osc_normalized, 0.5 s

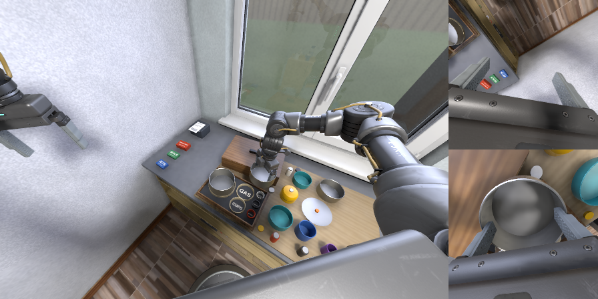R 515 -304 162, 0 0 -100, -99 -16 0, 102. L 470 330 521, 0 0 -100, 0 100 0, 110. Base. Camera 129 -18 780, 68 -15 -72, -22 -98 0

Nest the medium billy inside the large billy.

[0.195, 0.712, -0.007, 0.000, 0.000, 0.000, -0.93, 0.000, 0.000, 0.000, 0.000, 0.000, 0.000, -1.00, 0.000, 0.000, 0.000]
